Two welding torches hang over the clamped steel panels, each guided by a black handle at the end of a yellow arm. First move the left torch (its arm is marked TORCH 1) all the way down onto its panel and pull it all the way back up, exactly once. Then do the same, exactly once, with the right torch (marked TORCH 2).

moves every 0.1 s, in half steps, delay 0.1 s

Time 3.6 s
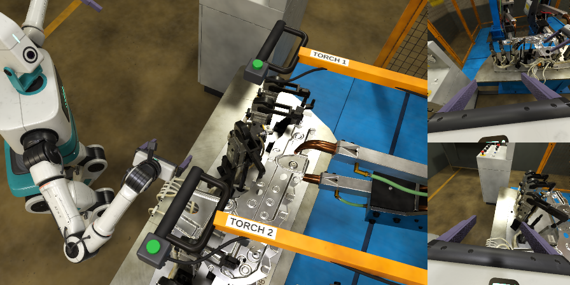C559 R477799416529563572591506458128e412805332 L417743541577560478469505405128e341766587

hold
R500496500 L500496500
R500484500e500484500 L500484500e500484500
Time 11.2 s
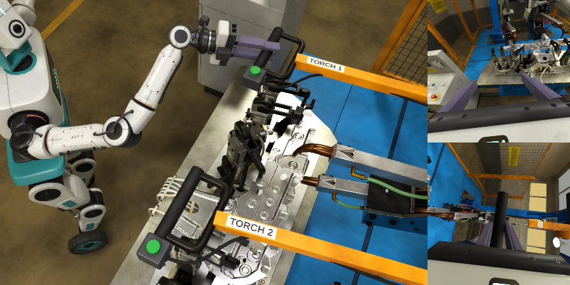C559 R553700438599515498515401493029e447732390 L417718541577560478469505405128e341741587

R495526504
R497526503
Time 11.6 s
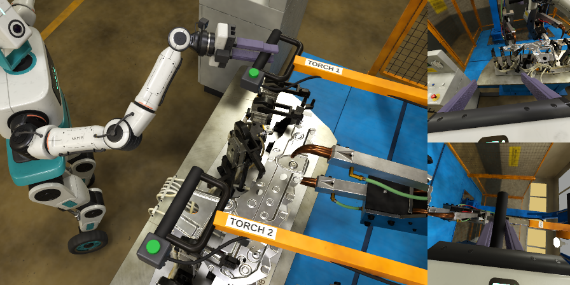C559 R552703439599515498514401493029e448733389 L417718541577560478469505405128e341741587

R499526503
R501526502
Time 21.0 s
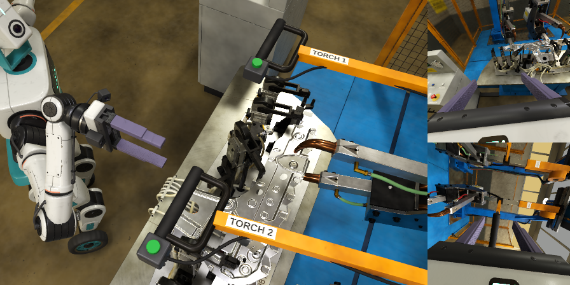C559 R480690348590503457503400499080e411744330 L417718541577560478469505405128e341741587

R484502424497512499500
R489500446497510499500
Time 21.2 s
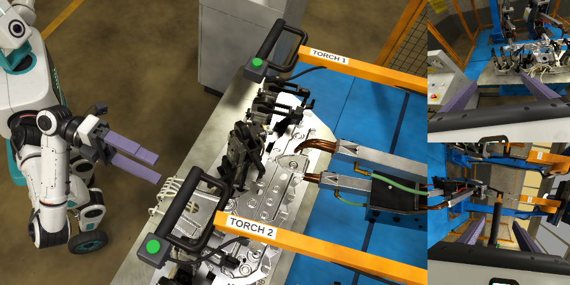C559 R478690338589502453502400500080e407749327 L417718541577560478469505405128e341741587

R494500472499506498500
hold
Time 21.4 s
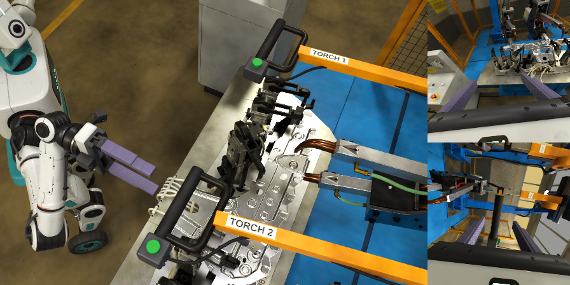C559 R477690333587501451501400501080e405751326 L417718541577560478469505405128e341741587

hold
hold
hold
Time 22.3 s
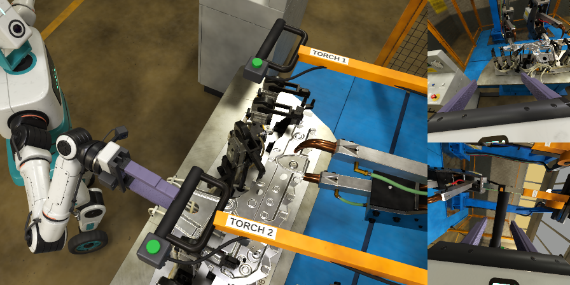C559 R491693323587501450501400500066e403754325 L417718541577560478469505405128e341741587

R530500483
R518500490
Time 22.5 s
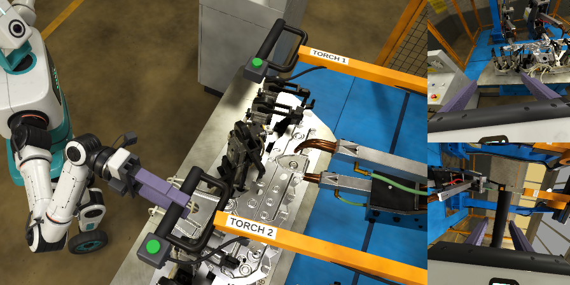C559 R495693320587501450501400500060e403754325 L417718541577560478469505405128e341741587

hold
R502500499
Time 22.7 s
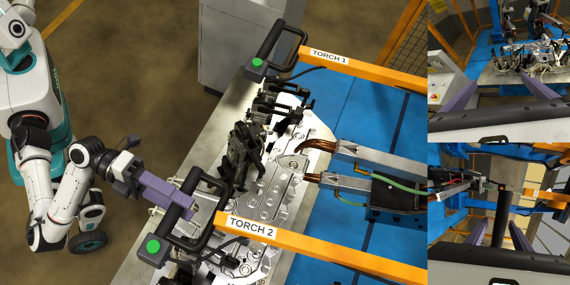C559 R497693319587500450501400500060e404754325 L417718541577560478469505405128e341741587

hold
R500500500500500500460
R502500499500500500460
R502500499500500500460
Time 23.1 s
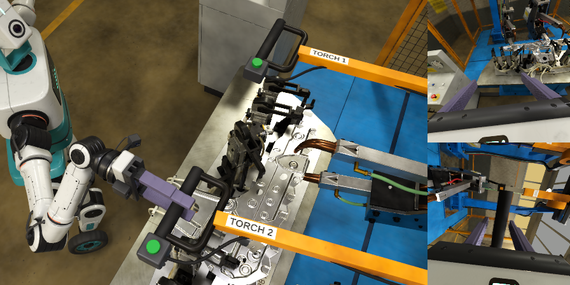C559 R497693319587500450501400501060e404754325 L417718541577560478469505405128e341741587

hold
R500500500500500500460
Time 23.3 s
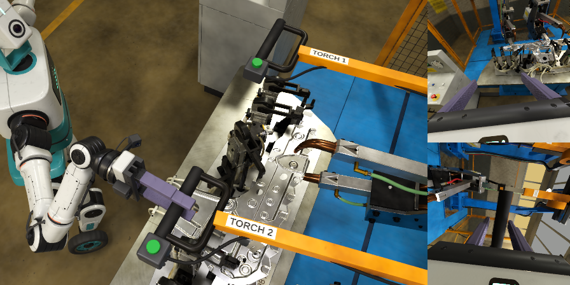C559 R497693319587500450501400501042e404754325 L417718541577560478469505405128e341741587

R500502500501500502467
hold
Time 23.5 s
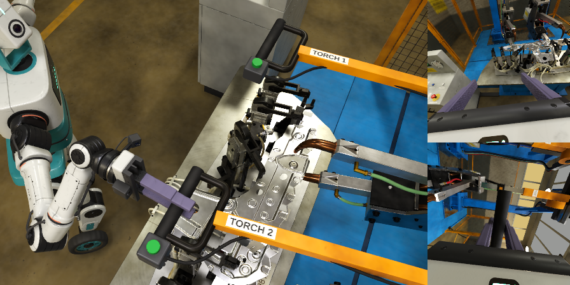C559 R497693319587500450500400501030e404753325 L417718541577560478469505405128e341741587

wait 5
R500508500
R500512500
R500518500
R500522500
R500526500
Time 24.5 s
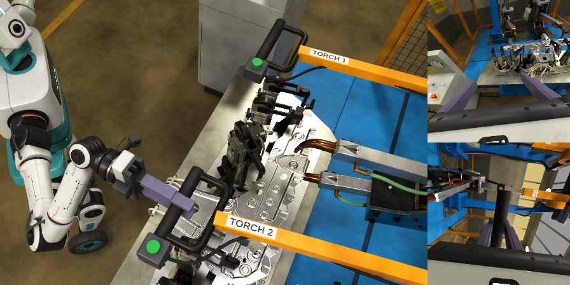C559 R497693319587500450500400501030e404754325 L417718541577560478469505405128e341741587

R500528500
R500526500
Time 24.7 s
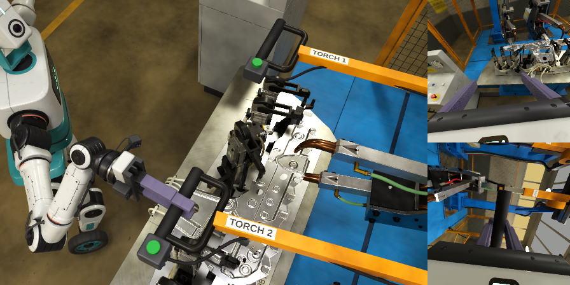C559 R497694319587500450500400501030e403754325 L417718541577560478469505405128e341741587

R500526500
R500522500
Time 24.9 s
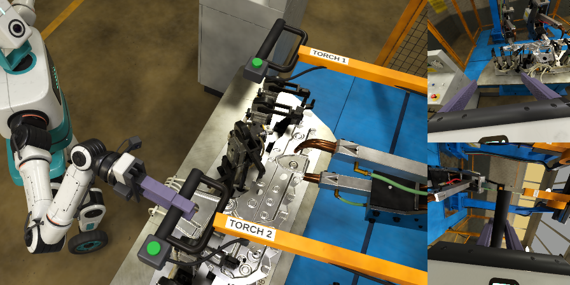C559 R497696319587500450500400501030e402755324 L417718541577560478469505405128e341741587

R500522500
R500522500
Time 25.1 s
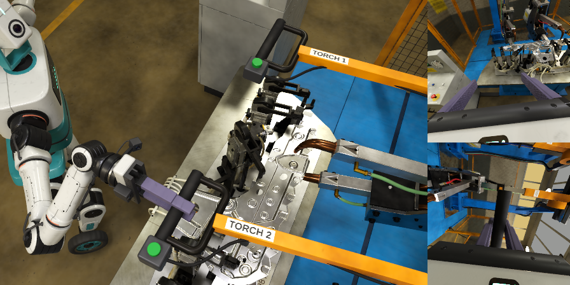C559 R497697319587499450500400501030e401756324 L417718541577560478469505405128e341741587

R500522500
R500522500
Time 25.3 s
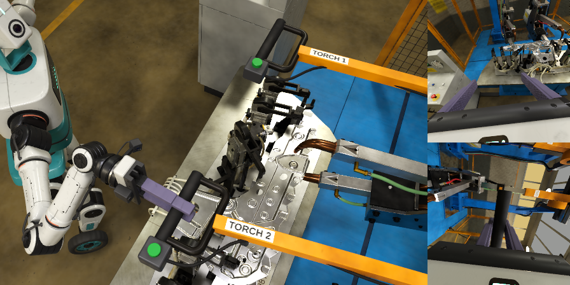C559 R497698319587499450500400501030e400756324 L417718541577560478469505405128e341741587

R500524500
R500524500
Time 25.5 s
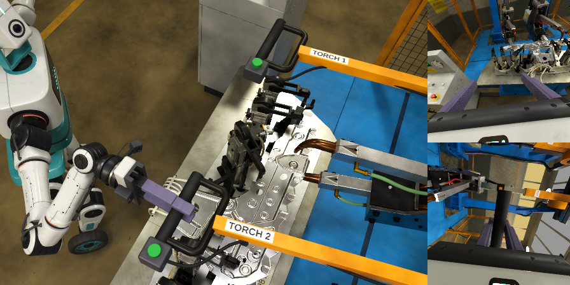C559 R497699319587499450500400501030e400757324 L417718541577560478469505405128e341741587

R500524500
R500524500
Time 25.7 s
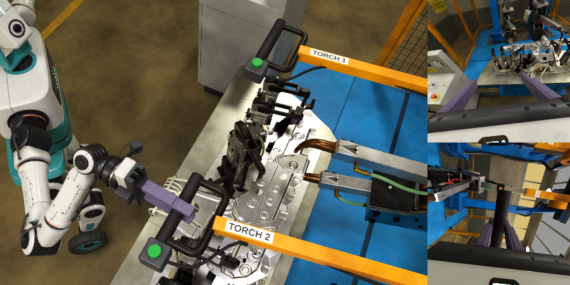C559 R497700319587499450500400501030e399758323 L417718541577560478469505405128e341741587

R500524500
R500526500
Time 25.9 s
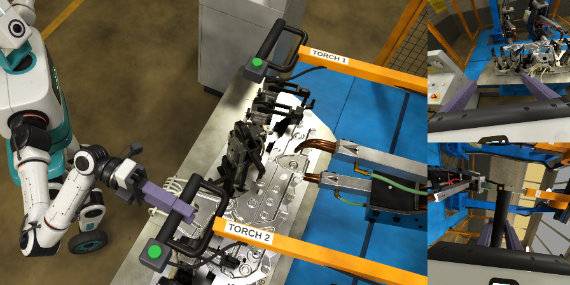C559 R497702319587499450500400501030e398758323 L417718541577560478469505405128e341741587

R500526500
R500526500
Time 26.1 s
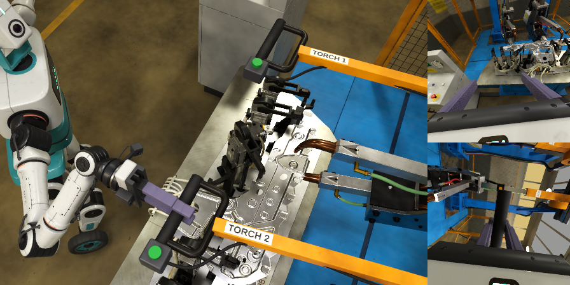C559 R497703319587499450499400501030e397759323 L417718541577560478469505405128e341741587

R500526500
R500524500
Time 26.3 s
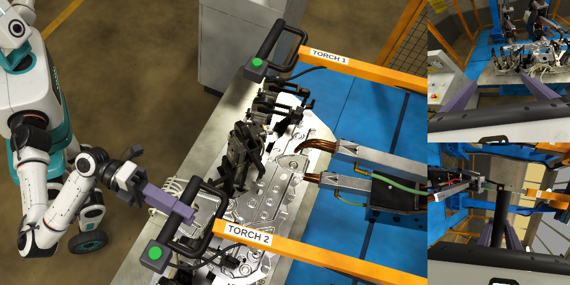C559 R497704319587499450499400501030e396759322 L417718541577560478469505405128e341741587

R500524500
R500524500
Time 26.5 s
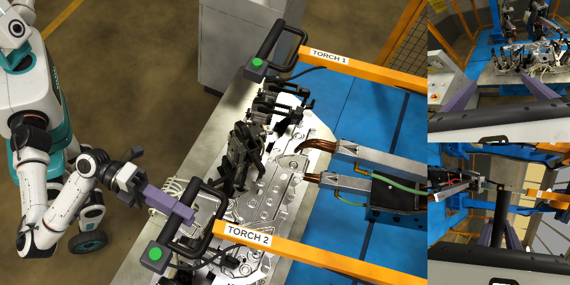C559 R497706319587499450499400501030e396760322 L417718541577560478469505405128e341741587

R500524500
R500524500
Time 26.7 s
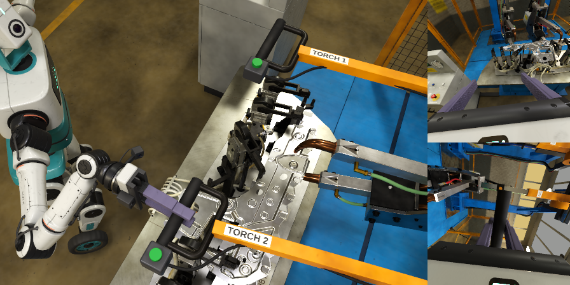C559 R497707319587499450499400501030e395760322 L417718541577560478469505405128e341741587

R500526500
R500526500e494512501
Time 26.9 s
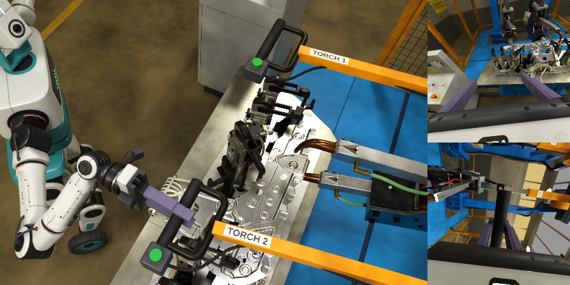C559 R497708319587499450499400501030e394761322 L417718541577560478469505405128e341741587

R500526500
R500528500
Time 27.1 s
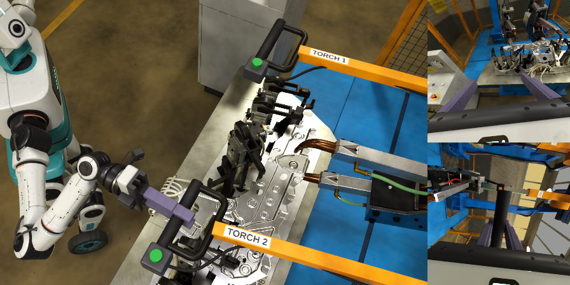C559 R497709319587499450499400501030e394761322 L417718541577560478469505405128e341741587

R500534500
R501502497500500500500
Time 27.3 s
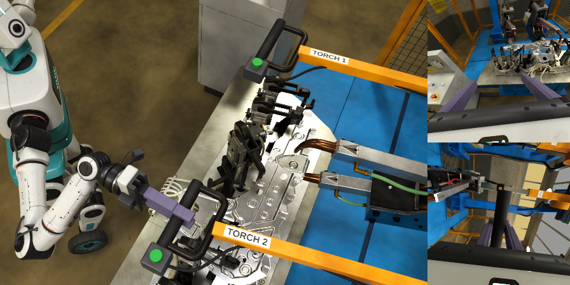C559 R497709319587499450499400501030e394762322 L417718541577560478469505405128e341741587

R500502500501500502500
hold
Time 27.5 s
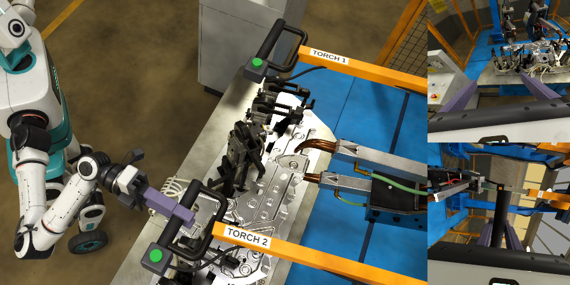C559 R497709319587499450499400501030e394762322 L416718541577560478469505405128e341741587

hold
hold
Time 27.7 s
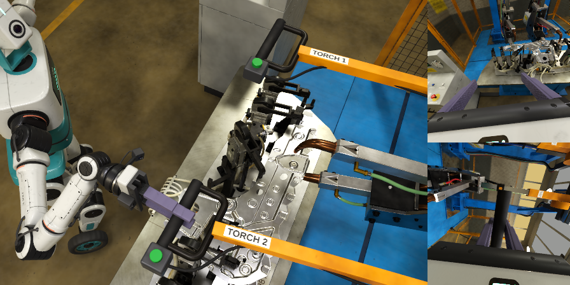C559 R497709319587499450499400501030e394761322 L417718541577560478469505405128e341741587

hold
R500496500500500504500
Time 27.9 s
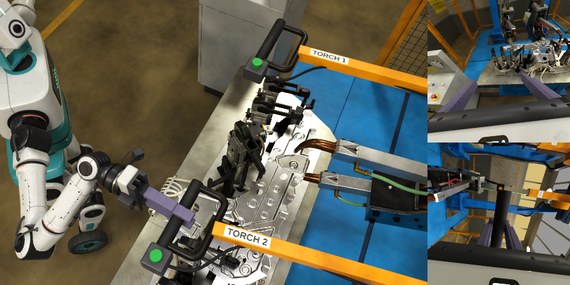C559 R497709319587499450499400501030e394761322 L417717541577560478469505405128e341741587

R500490500
R500476500
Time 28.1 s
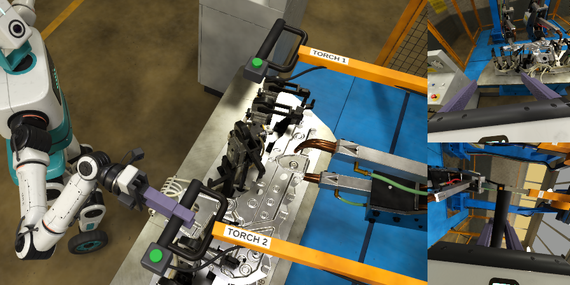C559 R497709319587500450500400500030e394761322 L417717541577560478469505405128e341741587

R500462500
R500446500
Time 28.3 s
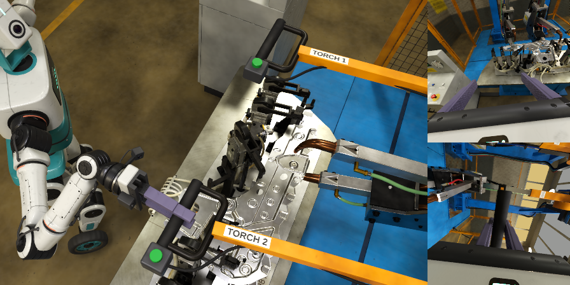C559 R497709319587503450503400499030e395761322 L417717541577560478469505405128e341741587

R498434501
R498430501
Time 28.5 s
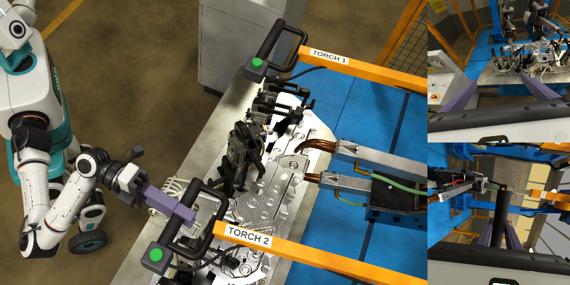C559 R498706319587504451504400499030e397759323 L417717541577560478469505405128e341741587

R495434504
R493444505
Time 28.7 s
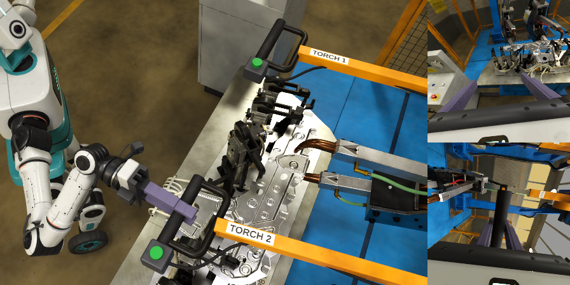C559 R498701319587504450504400499030e400757324 L417717541577560478469505405128e341741587

R493456505
R493472505
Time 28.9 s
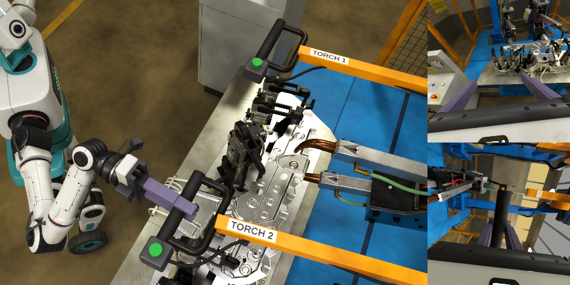C559 R498696319587503450503400499030e403754325 L417717541577560478469505405128e341741587

R493482505
R495488504
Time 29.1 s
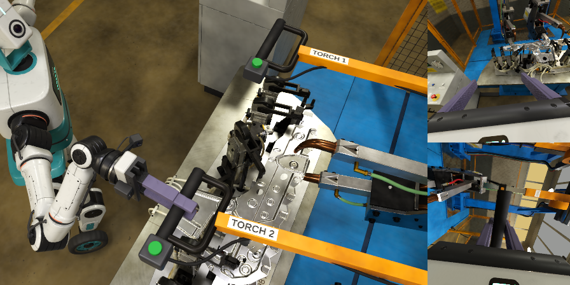C559 R498693319587502450502400499030e405753326 L417718541577560478469505405128e341741587

R495488504
R495486504
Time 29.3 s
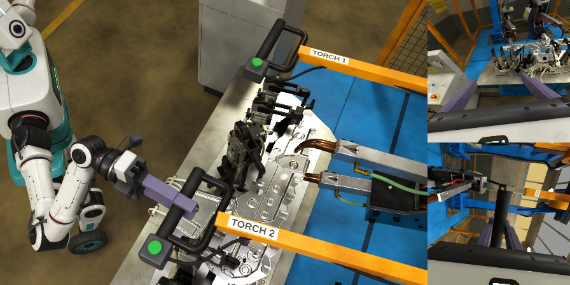C559 R498693319587502450502400499030e405752326 L417718541577560478469505405128e341741587

R495484504
R495484504
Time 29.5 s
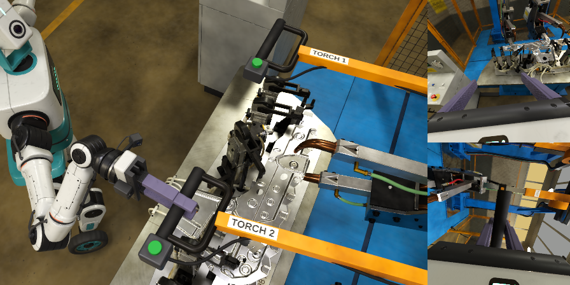C559 R498693319587502450502400499030e405752326 L417718541577560478469505405128e341741587

hold
hold
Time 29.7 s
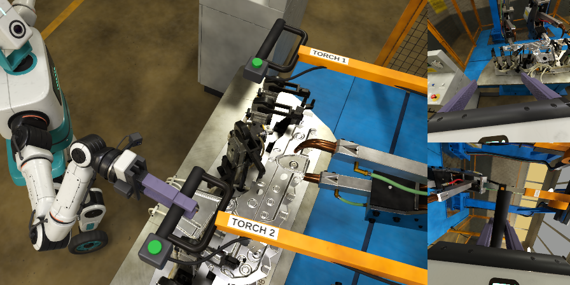C559 R498692319587502450502400499030e406752326 L417717541577560478469505405128e341741587

hold
hold
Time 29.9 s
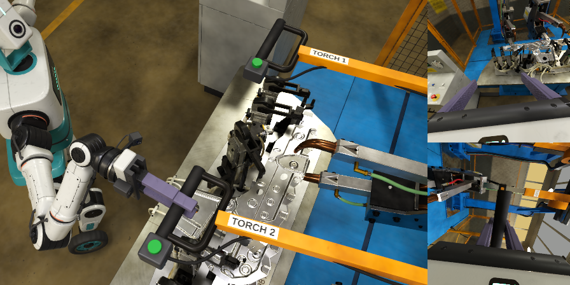C559 R498691319587502450502400499030e406752326 L417717541577560478469505405128e341741587

R495498504497500497540
R495498504497500497540
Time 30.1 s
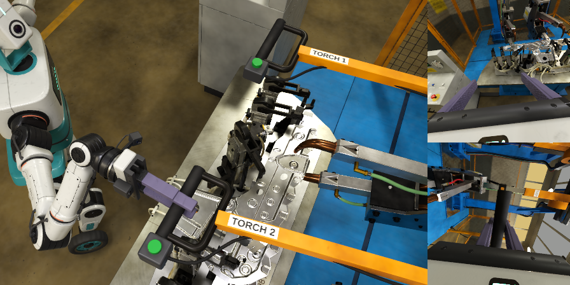C559 R498691319587502450502400499030e406752326 L417718541577560478469505405128e341741587

R495500504497500497540
R493502505497500499540
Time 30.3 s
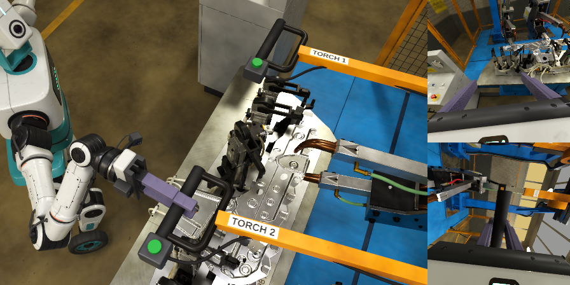C559 R498691319587502450502400500030e406752326 L417718541577560478469505405128e341741587

R492502506497500499540
R491506504500500500529
